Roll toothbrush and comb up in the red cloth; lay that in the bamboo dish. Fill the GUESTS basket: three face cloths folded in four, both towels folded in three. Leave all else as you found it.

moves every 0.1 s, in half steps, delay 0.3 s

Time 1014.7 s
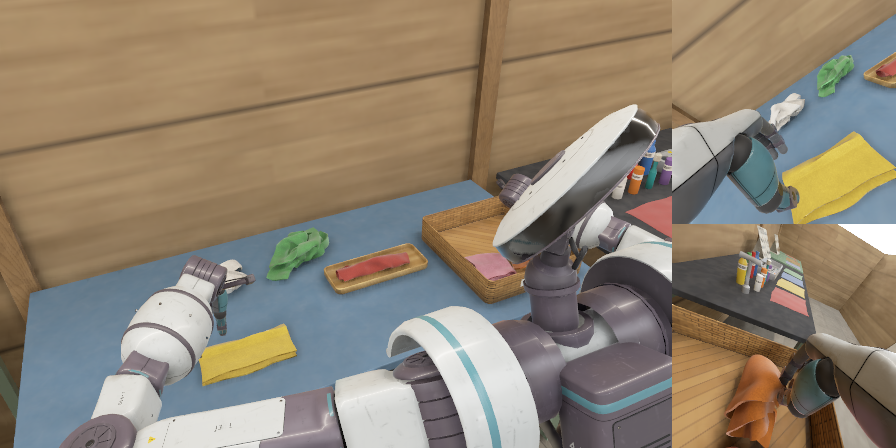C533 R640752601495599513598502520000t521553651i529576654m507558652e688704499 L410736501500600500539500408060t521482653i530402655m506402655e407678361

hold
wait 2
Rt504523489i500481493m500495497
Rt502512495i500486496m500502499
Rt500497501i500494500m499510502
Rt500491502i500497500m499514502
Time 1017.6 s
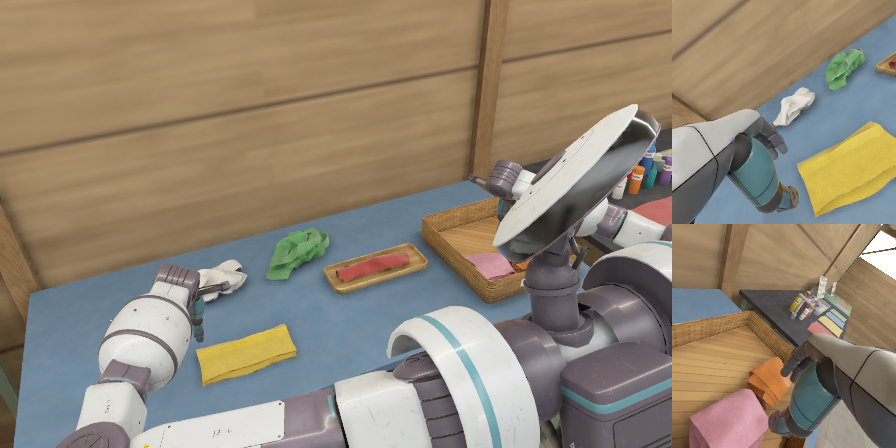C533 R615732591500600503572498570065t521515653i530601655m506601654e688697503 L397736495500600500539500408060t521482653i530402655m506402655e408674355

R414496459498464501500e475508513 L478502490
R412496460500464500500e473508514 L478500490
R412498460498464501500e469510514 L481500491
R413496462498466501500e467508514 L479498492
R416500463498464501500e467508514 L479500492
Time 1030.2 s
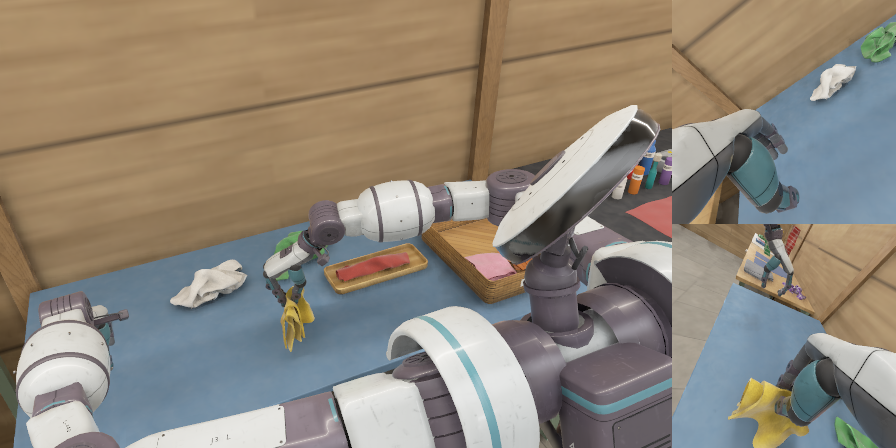C533 R454732515499600500400499508003t519538653i530561655m506562655e592669526 L348736474500600500539500408060t521482653i530402655m506402655e408670348

R561496510500528500500e552492510
R563496509502528499500e552490508
R564496511501528497500t507537486e551494506
R562496512499528498500e550498504
R564500511499528498500e549500502
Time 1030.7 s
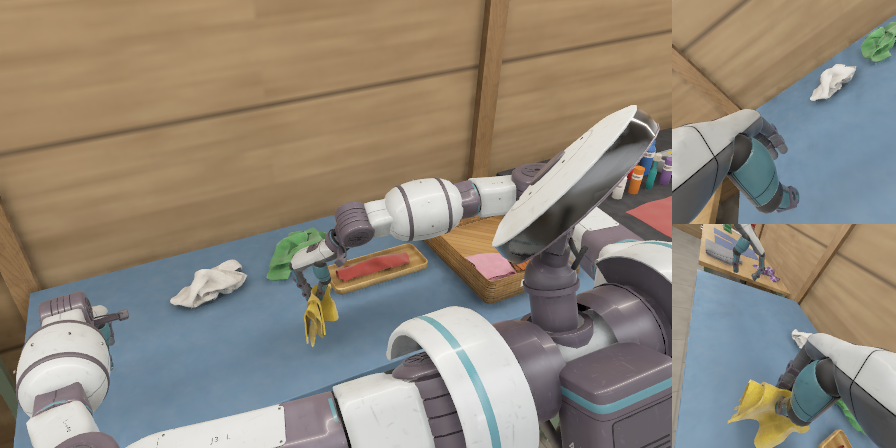C533 R470731518499600500406499534003t518538653i530561654m507563655e607667529 L348736474500600500539500408060t521482653i530402655m506402655e408670348

R564498511499526498500e548498501
R559498511499524498500m500487493e544498500
R552500510501522497500e539500500
R543502507501518497500e528500499
R529498507499512498500e522498499
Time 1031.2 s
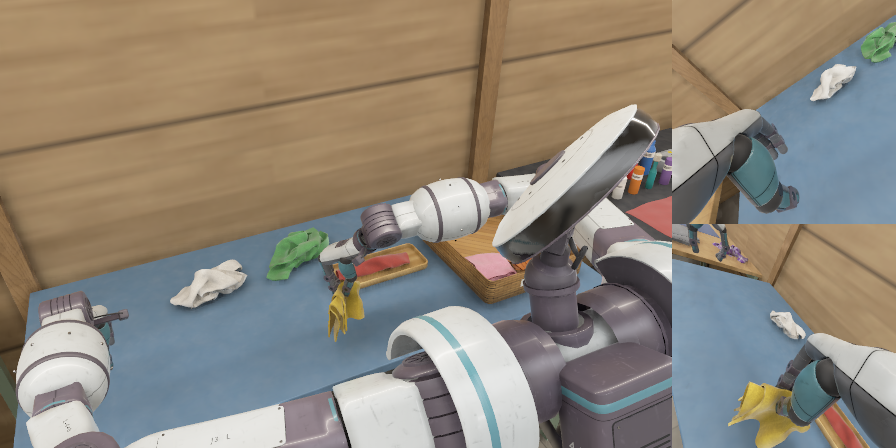C533 R488730521499600500418499558003t517538653i530561654m507563655e622667530 L348736474500600500539500408060t521482653i530402655m506402655e408670348

R517502504499506498500e511498500
hold
hold
hold
hold
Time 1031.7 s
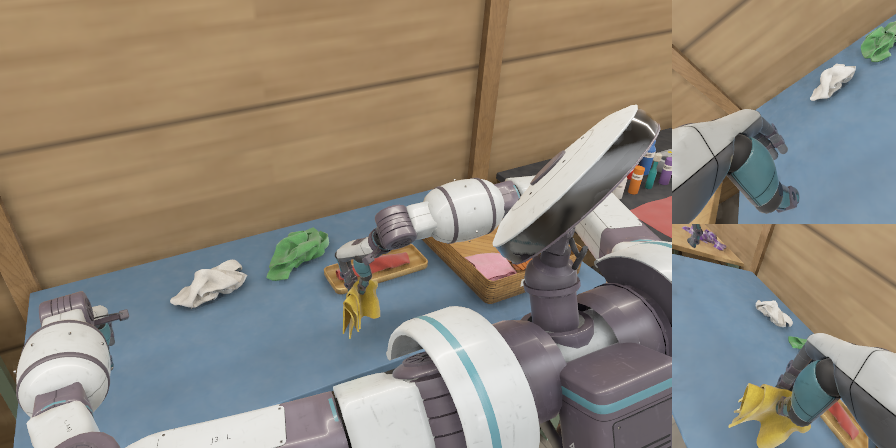C533 R497730523500600500426500567003t517538653i530561654m505563655e630667530 L348736474500600500539500408060t521482653i530402655m506402655e408670348

hold
R500500500500502500500
hold
hold
hold
hold
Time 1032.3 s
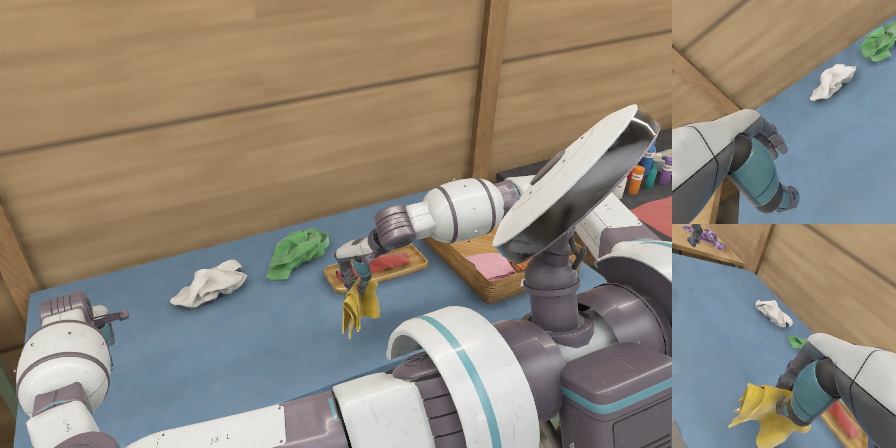C533 R496730523500600500426500567003t517538653i530561654m505563655e630667530 L348736474500600500539500408060t521482653i530402655m506402655e408670348

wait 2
R521498502500504500500
R543496503500508500500
R563496505500512500500
R575496506499514498500e565494493
R583498509499516498500e570490491
R585496510499516498500e575492487
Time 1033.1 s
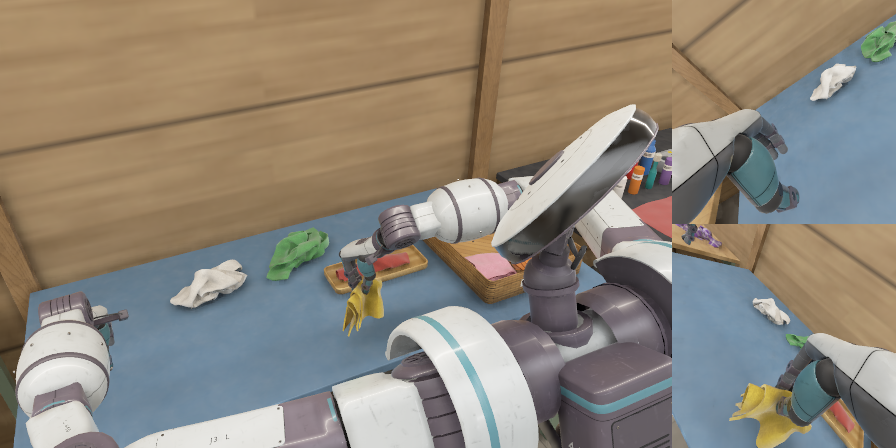C533 R501729523500600500428500570003t517538653i530561654m505563655e634667530 L348736474500600500539500408060t521482653i530402655m506402655e408670348

R585498510497516499500e577494481
R585496510497516499500e576492480
R586498512498514496500e577494477
R586500512498512496500e576494473
R584496513499512498500e579490470
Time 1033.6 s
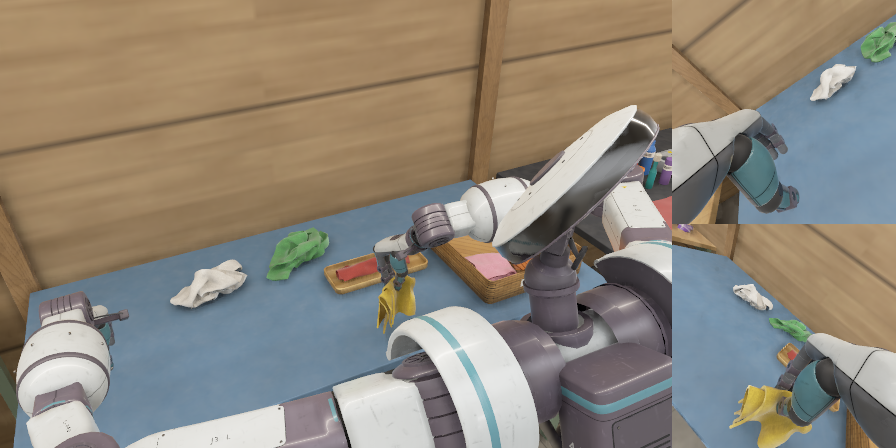C533 R523729526500600499439500579003t516538653i530561654m505563655e654666526 L348736474500600500539500408060t521482653i530402655m506402655e408670348

R587500514497512497500e579494465
R585500515497510497500e579492461
R585500515497508499500e575490456
R585502515499508498500e580492454
R586500517499508498500e574492450
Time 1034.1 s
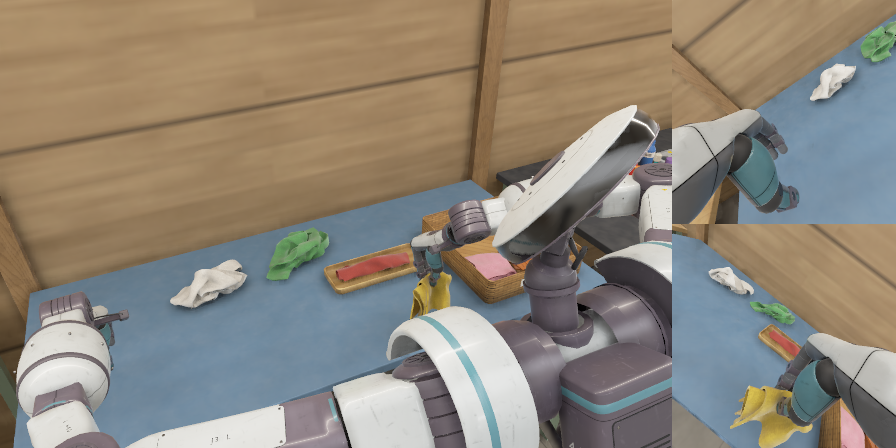C533 R547728529501600498449502586003t516538653i530560654m505563655e676664518 L348736474500600500539500408060t521482653i530402655m506402655e408670348

R586500517497508497500
R586502517497506497500
R585504515497506499500
R584502518499506498500
R585502519499506498500
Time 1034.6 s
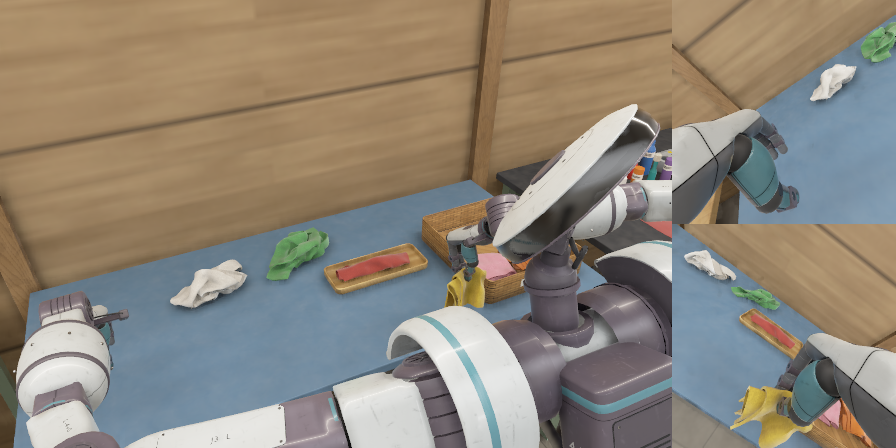C533 R571728533501600496455504589003t516538653i530560654m505563655e698662504 L348735474500600500539500408060t521482653i530402655m506402655e408670348

R583504520497506499500
R582506523497504497500
R582508527497502497500
R582508532495502498500
R578508533495502498500
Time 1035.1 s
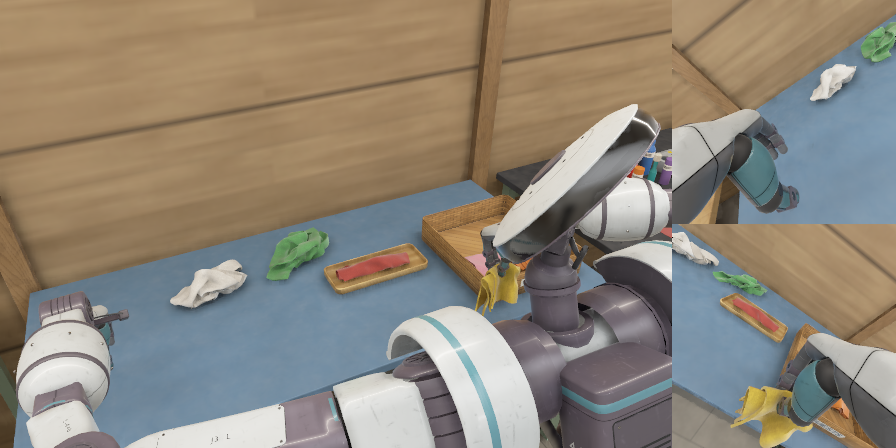C533 R594729538502600494460506592003t515538653i530560654m505563655e715661487 L348736474500600500539500408060t521482653i530402655m506402655e408670348

R567512538494502496500
R557514540492500497500
R541512534492500497500
R530510524
R516504512
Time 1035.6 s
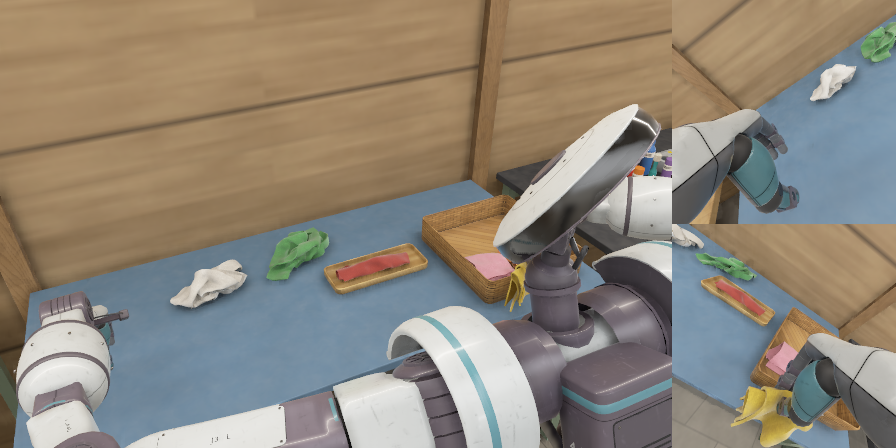C533 R615732547504599490462511592003t515538653i530560654m505563655e725659474 L349736474500600500539500408060t521482653i530402655m506402655e408670348

R506500504499500498500
hold
hold
hold
R497502508497500499500
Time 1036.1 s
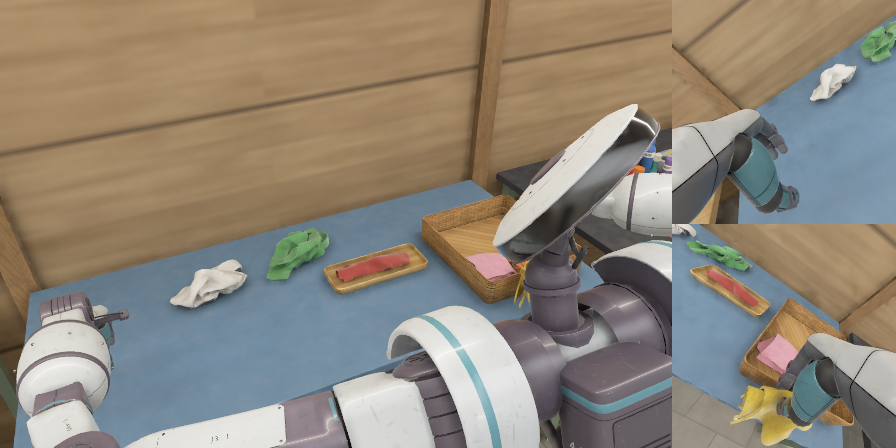C533 R623734552506599486462515591003t516538653i530560654m505563655e725659473 L348736474500600500539500408060t521482653i530402655m506402655e408670348

R493506518495500498500
R491510528492500497500e480500533
R488510533489500496500e474496540
R488510538489500494500
R486512537486500493500
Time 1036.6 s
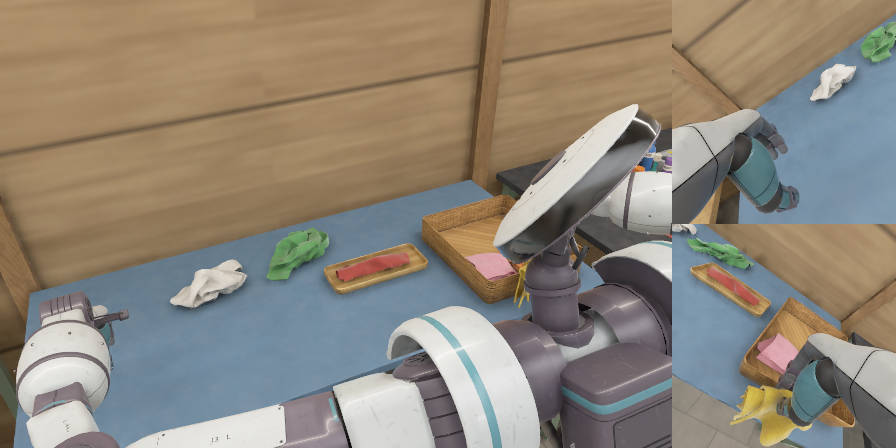C533 R622734554507598484462517591003t516538653i530560654m505563655e724659475 L348736474500600500539500408060t521482653i530402655m506402655e408670348

R484512538486500493500
R484512538486500493500
R484512538484500494500
R482512539484500494500t509538486
R482510539485502491500
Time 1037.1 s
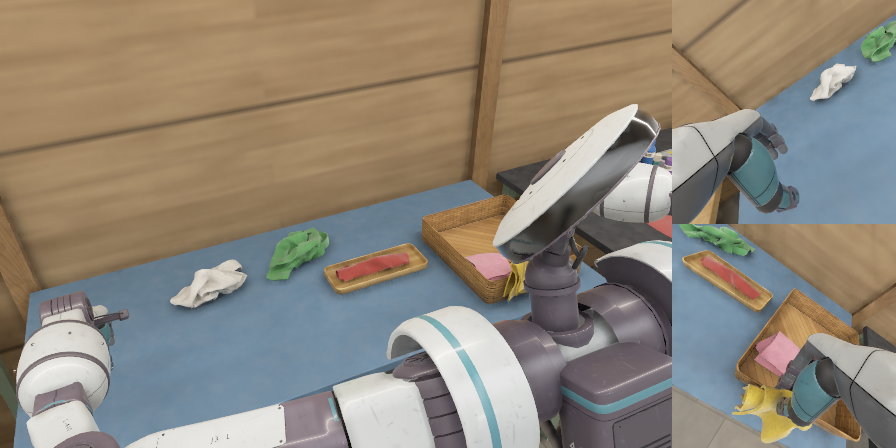C533 R619737563512595473463530588003t516538653i530560654m505563655e714660488 L348736474500600500539500408060t521482653i530402655m506402655e408670348

R485510540485502491500e446500550
R485510540484500494500e448498545
R484510538484500494500
R484510538486500493500
R484512538488498492500
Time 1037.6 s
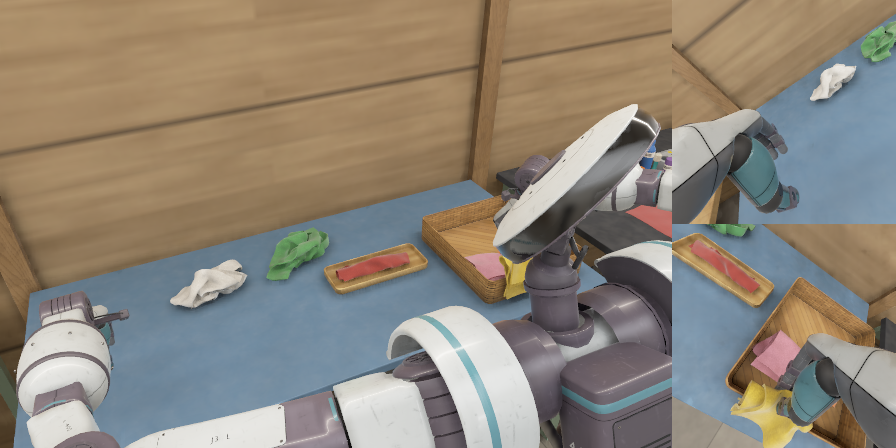C533 R614740573517589458466545582003t516538653i530559654m505563655e701661501 L348736474500600500539500408060t521482653i530402655m506402655e408670348

R484510538490498493500
R483512536491500495500
R486514532494500496500
R489512529497500497500
R493508523
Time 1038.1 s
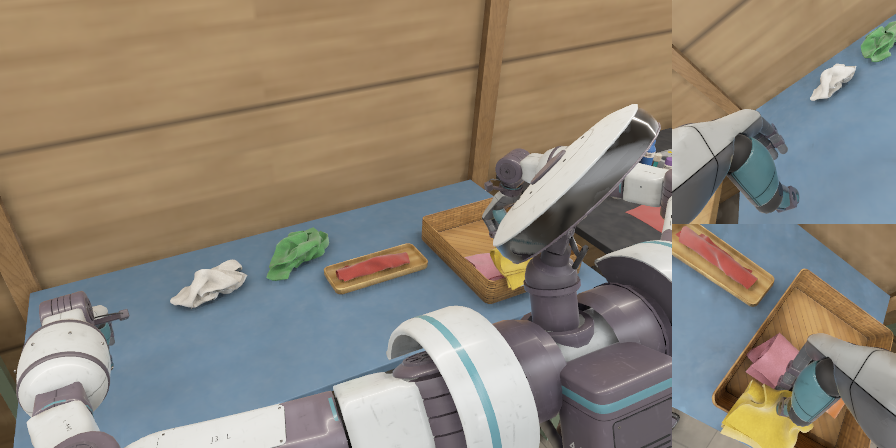C533 R610743583522582447468558575003t516537653i530559654m505563655e686663512 L348736474500600500539500408060t521482653i530402655m506402655e408670348

R494506516499500498500
R497504508
hold
hold
hold
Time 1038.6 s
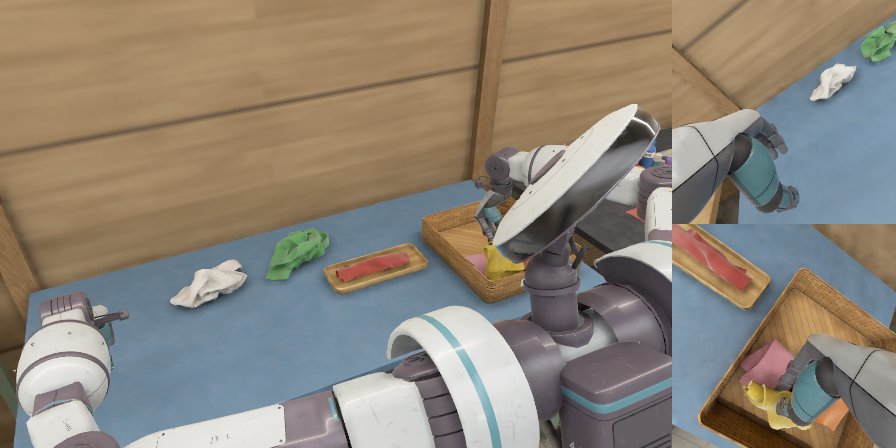C533 R607746590524579443470562573003t516537653i530559654m505562655e677665517 L348736474500600500539500408060t521482653i530402655m506402655e408670348

hold
hold
hold
hold
hold
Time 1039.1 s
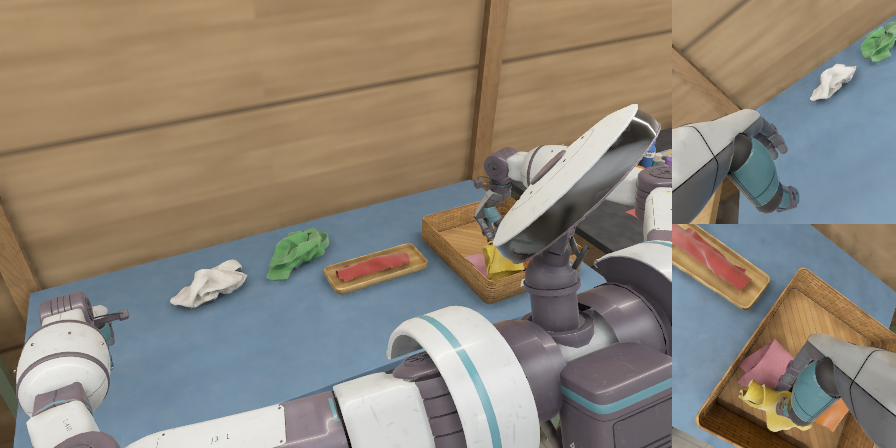C533 R607746590524579443470561573003t516537653i530559654m505562655e676665518 L348736474500600500539500408060t521482653i530402655m506402655e408670348

hold
R500500500498500501500
Re497492503
hold
hold
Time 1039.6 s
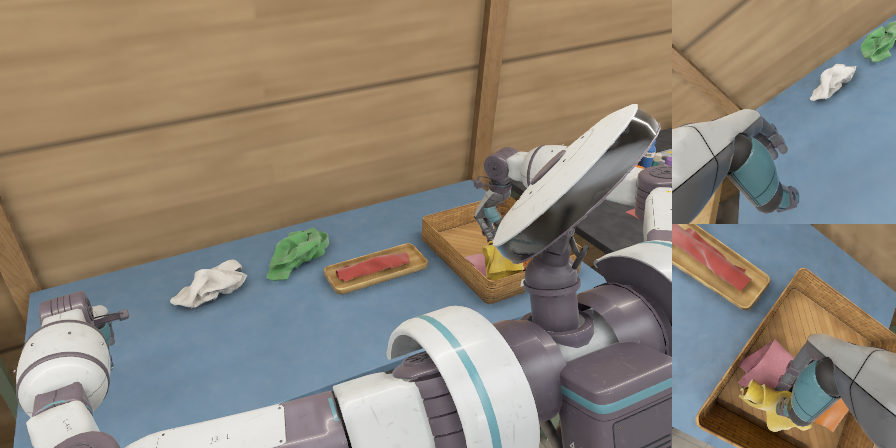C533 R607746590524579444470561573003t516537653i530559654m505562655e676665518 L348736474500600500539500408060t521482653i530402655m506402655e408670348

hold
hold
hold
hold
R497504503
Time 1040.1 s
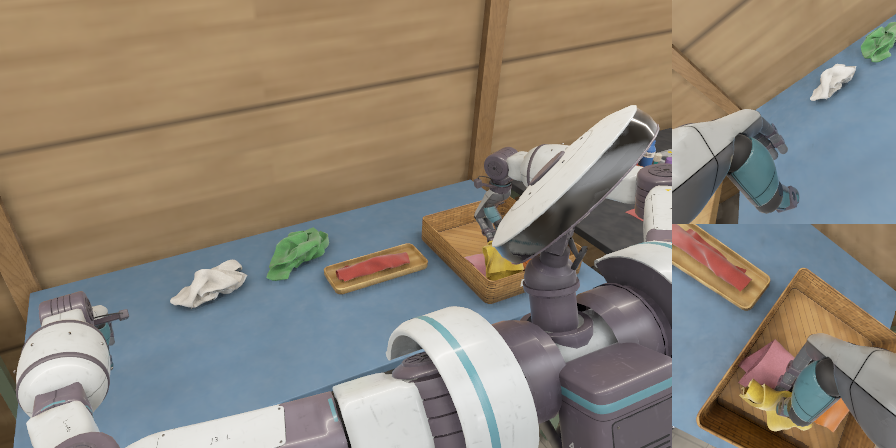C533 R607746590524579443470562573003t516537653i530559654m505562655e676664518 L348736474500600500539500408060t521482653i530402655m506402655e408670348

R494508507
R493510510
R492512512
R493516514
R491518515
R491516515
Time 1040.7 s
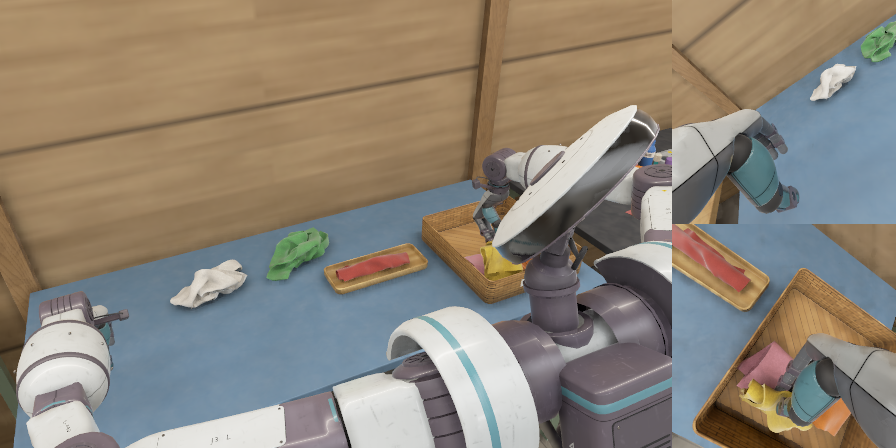C533 R606748592524579443470562573003t516537653i530559654m505562655e674665519 L348736474500600500539500408060t521482653i530402655m506402655e408670348

R492516512
R492516512
R492518512
R492518512
R494520511
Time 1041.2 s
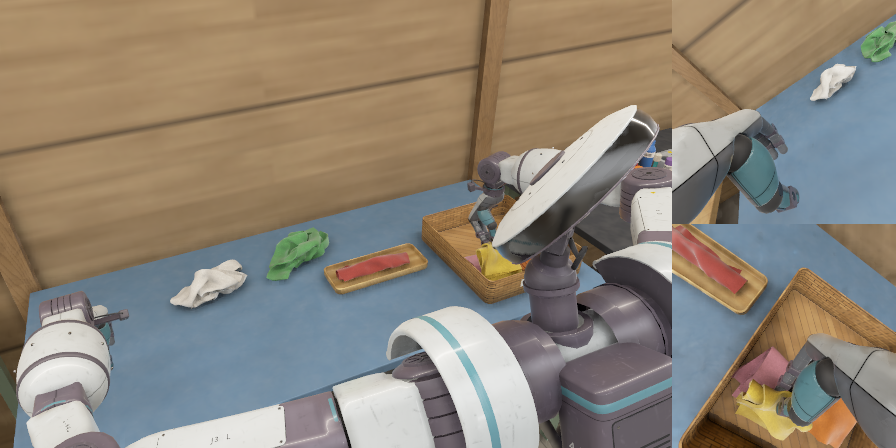C533 R604752596524578443470562572003t516537653i530559654m505562655e669668521 L348736474500600500539500408060t521482653i530402655m506402655e408670348

R495518509503498501500
R496516506
R497512503503500501500
R497508503
R498504501
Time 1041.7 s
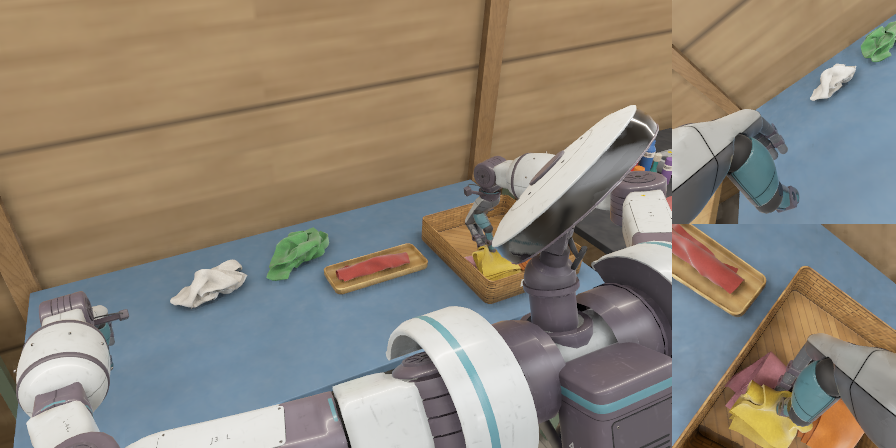C533 R602757599524579444469561573003t516537653i530559654m505562655e665671522 L348736474500600500539500408060t521482653i530402655m506402655e408670348

hold
hold
hold
R501500502503500501500t509535488i499483492m501491495
R499500503t507519494i500501499m501504498
R498500505503500501500t506499499i500519501m501517500
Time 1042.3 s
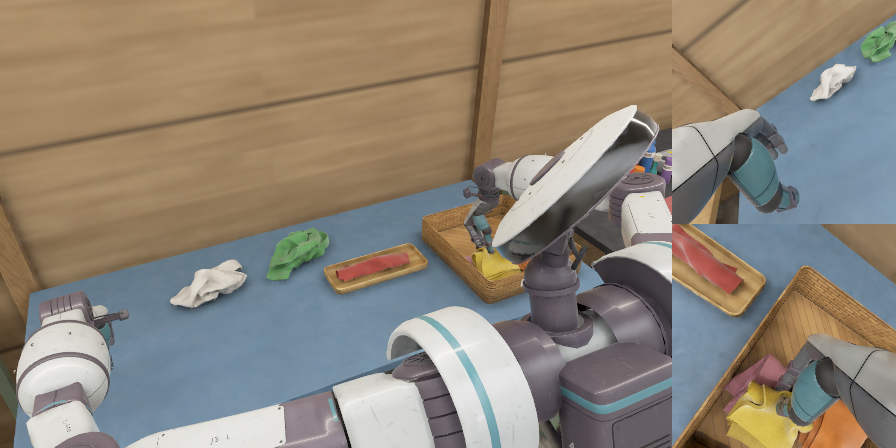C533 R602759599523580444469560573003t516537653i530559654m505562655e664672522 L348736474500600500539500408060t521482653i530402655m506402655e408670348

R499498507503500503500t506492500i501524501m501523501
R499498507505500502500t505488501i500522500m500518500
R498498505i500515499
R499498503503500501500t500497500i500504499m500502499
R499498503503500501500i500499500m500499500
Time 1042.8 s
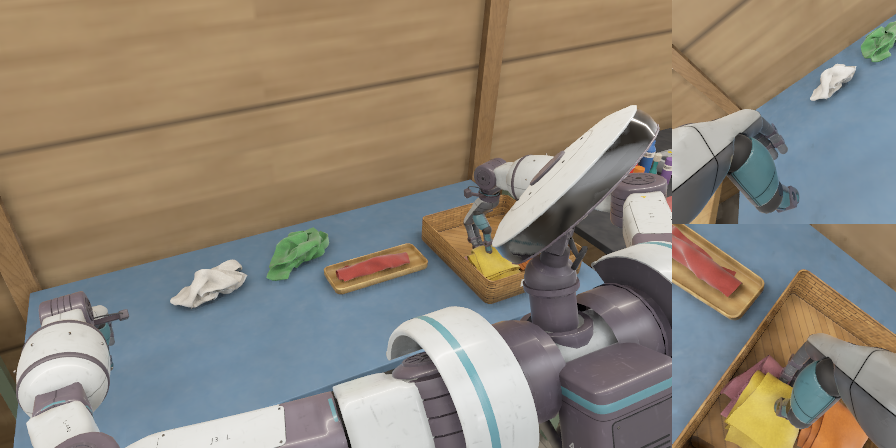C533 R601759601522582447468558575025t521535653i530579655m506582655e665672522 L348736474500600500539500408060t521482653i530402655m506402655e408670348

Rt500501500
Rt500501500
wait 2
R497494508505502502500
R494488516511502504500
R493478518513500505500e514484496
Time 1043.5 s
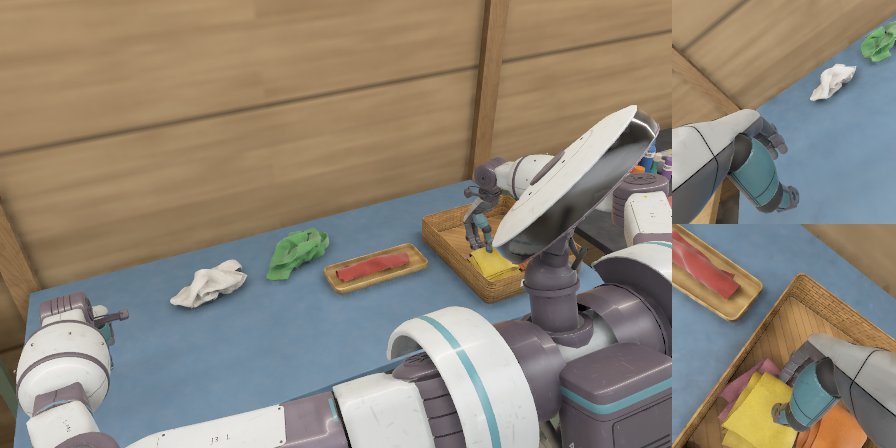C533 R601758601522583449467556576036t522530653i530586655m506586655e666671522 L348736474500600500539500408060t521482653i530402655m506402655e408670348

R492472517518500507500e524480494
R493464514522500510500
R496460506525500511500
R497460499524500509500
R497464497519500509500
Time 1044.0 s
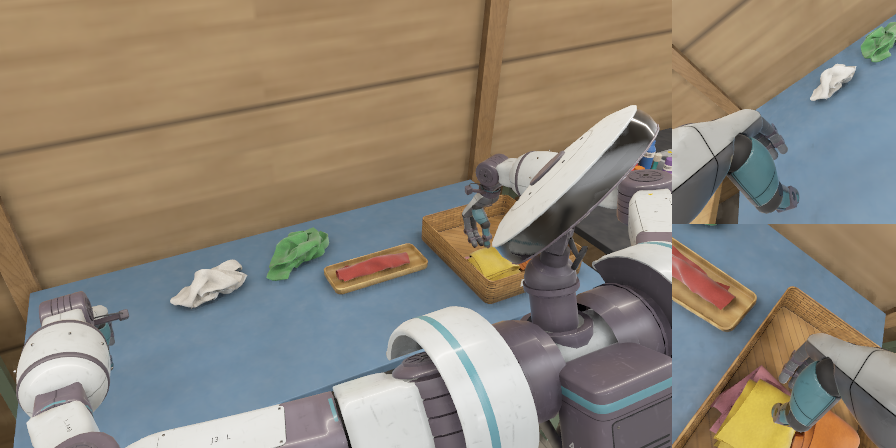C533 R599754606518589457466546582036t522530653i530586655m506586655e669669521 L348736474500600500539500408060t521482653i530402655m506402655e408670348

R497472497515500509500
R497482499511500506500
R498490501
hold
R500500500
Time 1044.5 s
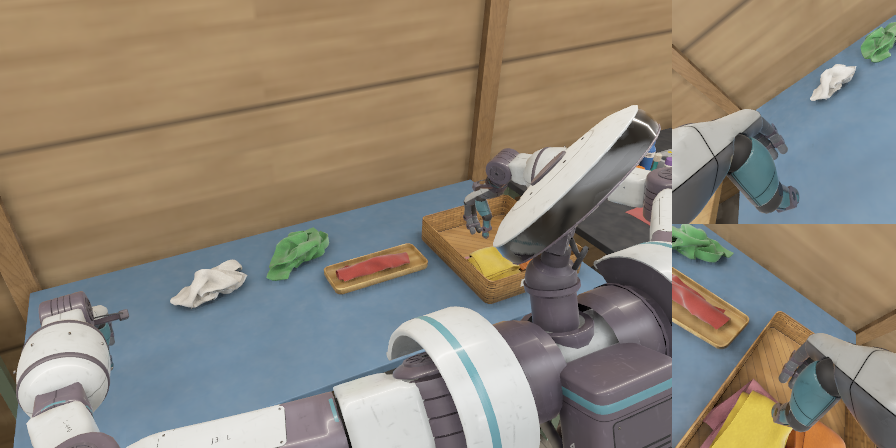C533 R598745607510596476463526589036t522530653i530586655m506586655e681665515 L348736474500600500539500408060t521482653i530402655m506402655e408670348

hold
Rt500498500i500502500m500502500 L502500504t500496500i500502500m500502500
R500494500t500494500i500505500m500506500 L512498517500502500500t500493500i500505500m500506500
R499488498503500501500t500491500i500509500m500509500 L524496531
R497482499t500489500i500511500m500511500 L536494547500504500500i500505500m500505500
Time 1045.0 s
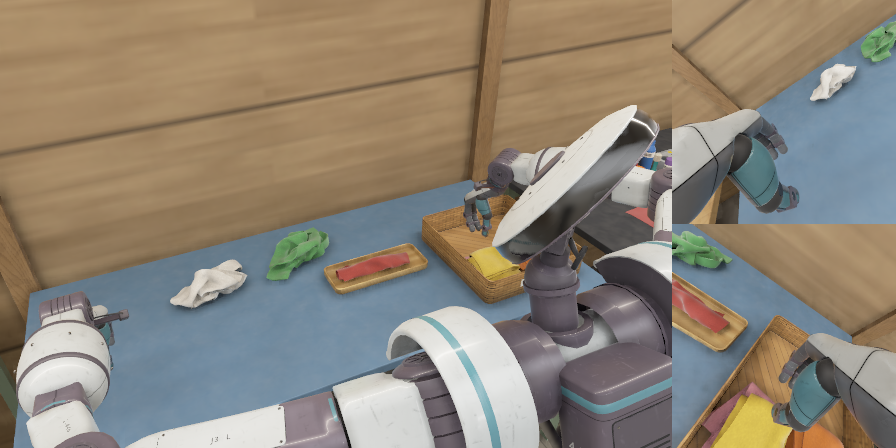C533 R597743607509597478462524590036t522530653i530586655m506586655e682665515 L348736474500600500539500408059t521482653i530402655m506402655e408670348

R497480497505500502500t500489500i500511500m500511500 L545494557500508500500t500497500i500502500m500501500
R493480494505500502500t500489500i500511500m500511500 L550496563498508501500t501492499i500506499m500503499
R492480491505500502500t500489500i500510500m500510500e512488493 L551496567498508501500t500500499i500501500m500501500
R488478492506500504500e512486493 L550494570500510500500t500502500
R488478492506500504500t500496500 L550496570500510500500
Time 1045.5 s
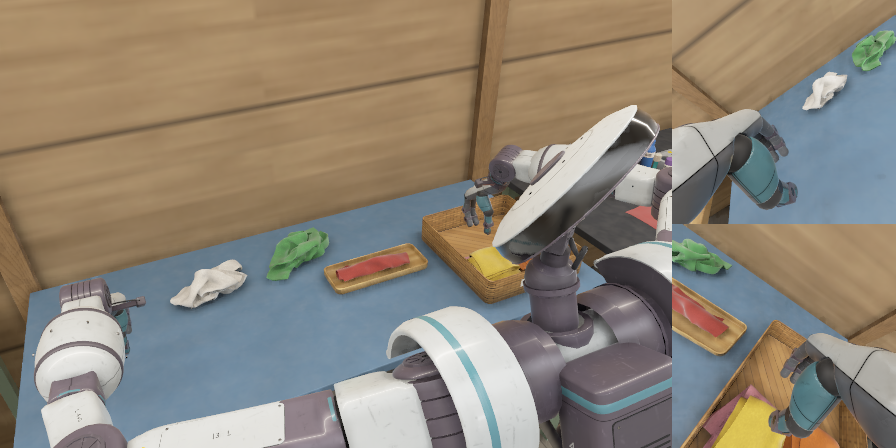C533 R597739606508598481462520590063t521517653i530600655m506600655e684664514 L357735485500600500535500406046t521474653i530408655m506408655e407673354

R489480490505500502500 L551500567500510500500
R487478490505500502500 L550498570502510499500
R484480489506500504500 L549500568500510500500e503514556
R482482488508500503500 L552500569500510500500e504512559
R484482488508500503500 L552498569500510500500e507514560
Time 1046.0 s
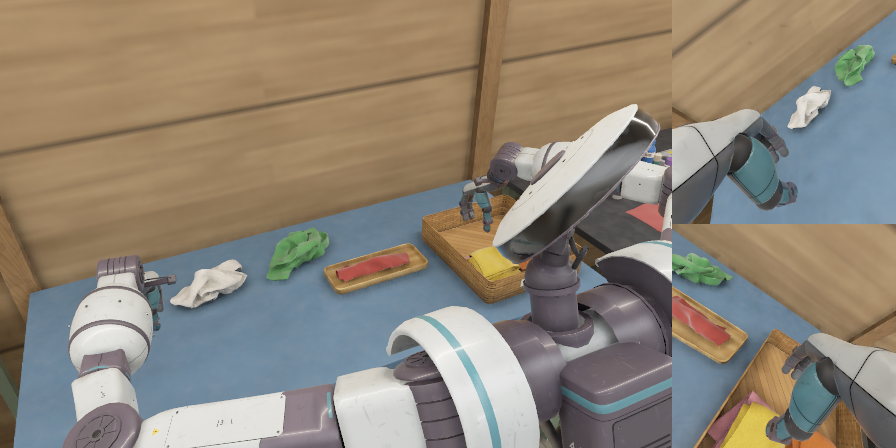C533 R594733604506599487462514591080t521508653i530608655m506608655e687662512 L371733504500600500526500403045t521475653i530409655m506409655e408679368

R481480487508498503500 L550500570500512500500
R480486485508498503500 L548506569500512500500
R478484485508498503500 L548502570503512501500
R475486483508498503500 L548504570503514501500
R471486480508496503500 L550506570500516500500
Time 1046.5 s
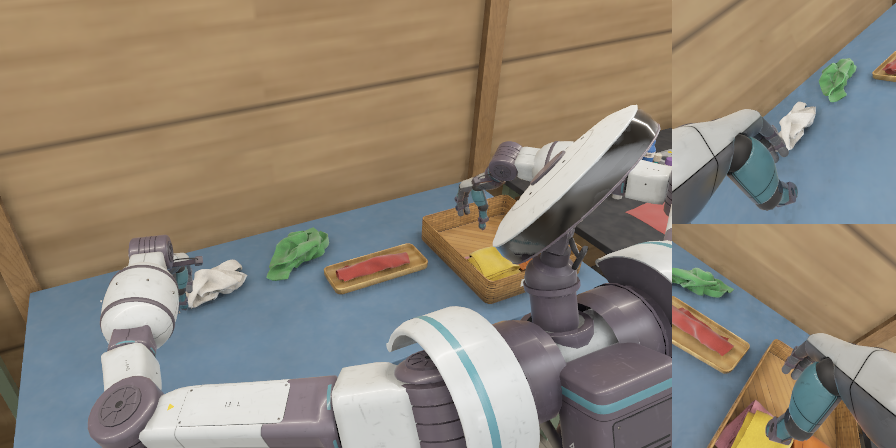C533 R589728601503600494461506592080t521508653i530608655m506608655e689661511 L385734523500600499516499401045t521475653i530409655m506409655e409683384

R469486479509496505500 L550506570500514500500e520506570
R466486478509496505500 L548508570500514500500
R465486476509496505500e500494500 L548510570500514500500
R463488475509494505500 L548512570500514500500
R460486474511494504500 L547512571503514501500
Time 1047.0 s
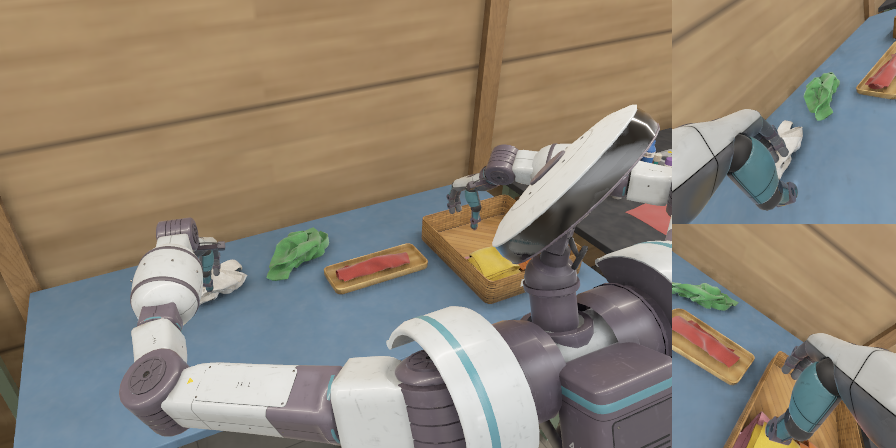C533 R581724596499600503459497591080t521508653i530608655m506608655e690661510 L399735543500600499502499400045t521475653i530409655m506409655e414687403

R459486472511494504500 L546512569503514501500
R457484473509494505500 L546516569501512502500
R455484472509494505500 L544520570500510500500
R450486470511492504500e485498511 L543530568500508500500
R449486468512492501500 L540536566501508502500e547502567
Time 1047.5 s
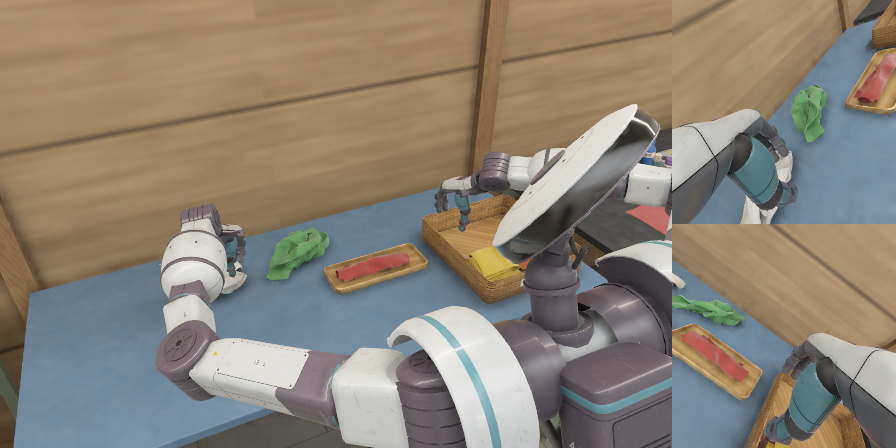C533 R570720589495599512454487588080t521508653i530608655m506608655e690661510 L412738562500600500489500401045t521475653i530409655m506409655e423690423

R449486468510492502500 L534542557501506502500e548500560
R452484471508494503500 L529534551503506501500
R464494477505496502500 L523534538
R475496483505496502500 L516524526501502502500
R485496491 L506508515
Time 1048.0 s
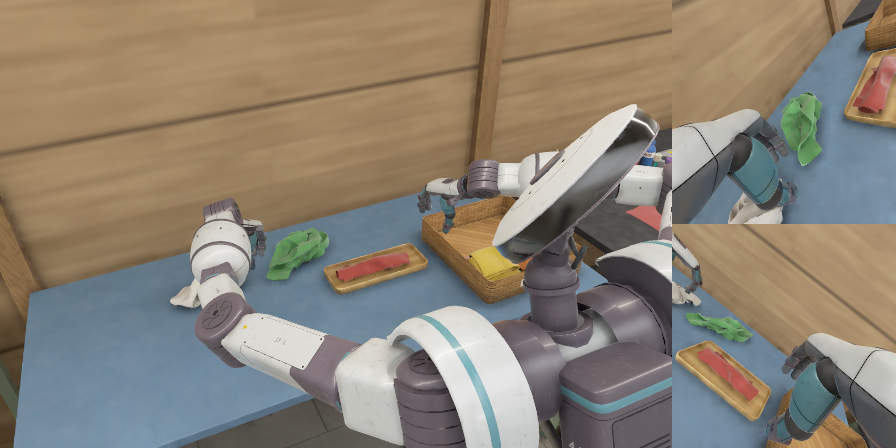C533 R556715582491597521449478583080t521508653i530608655m506608655e686660513 L423747580501600499481499402045t521475653i530409655m506409655e436690443

L502502504
hold
hold
R500500500 L499512503498500501500
L501526506494500501500
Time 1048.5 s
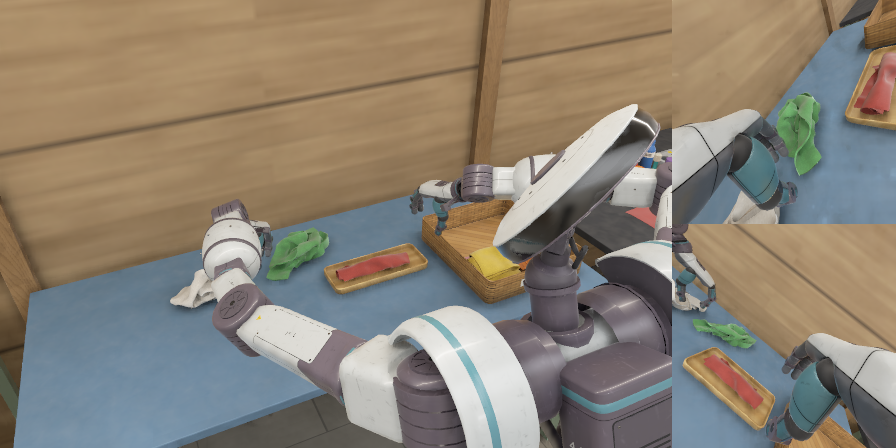C533 R551715579490597524447475581080t521508653i530608655m506608655e683661514 L426751584500600500479500402045t521475653i530409655m506409655e443691450

L501538508492500501500
L500544509492500501500
L499550507495500502500
L501550506496500502500
L500546504
